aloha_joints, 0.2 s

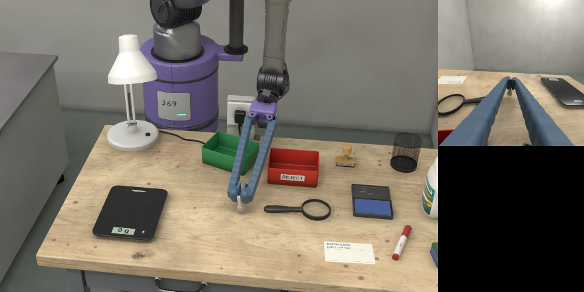R joints -47 50 132 -125 69 1, 749 312 975, 92 -13 -36, -14 -99 0, 3. Torso joints 203. Camera 2151 442 2074, -82 -11 -56, -13 99 0
[-0.822, 0.865, 2.296, -2.182, 1.209, 0.019, 0.02, 0.203]

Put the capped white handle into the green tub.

[-0.840, 0.811, 2.235, -2.032, 1.096, -0.152, 0.00, 0.203]
